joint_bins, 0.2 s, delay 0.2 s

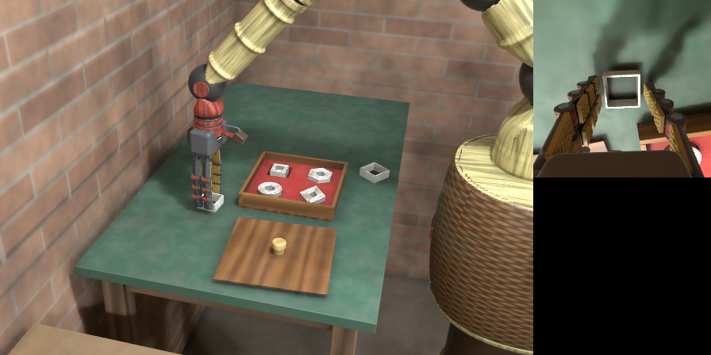R joints -6 43 31 65 0 41 7, 715 68 835, 0 0 -100, -2 -100 0, 57. Torso joints 281. Base. Camera 154 1202 1601, 30 -81 -50, -93 -36 2

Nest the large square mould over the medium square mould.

128 128 128 128 128 128 128 80 128 128 128 128
